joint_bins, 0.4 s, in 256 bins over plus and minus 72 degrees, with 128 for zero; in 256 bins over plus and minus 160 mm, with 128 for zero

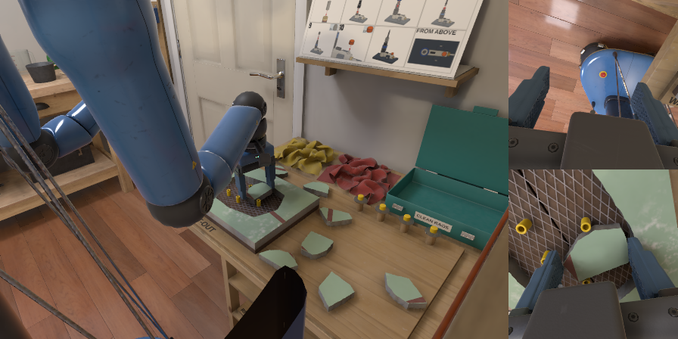R joints -20 9 93 -2 -100 -48, 473 -78 856, 4 -2 -100, 92 -38 4, 75. L joints 8 -3 117 0 -114 -8, 400 260 912, 0 0 -100, 0 -100 0, 94. Torso joints 741. Base. Camera -60 -523 1318, 66 56 -50, 63 -78 -4

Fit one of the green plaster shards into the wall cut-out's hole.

129 132 126 132 122 124 238 128 128 128 128 128 128 255 128 128 128 128
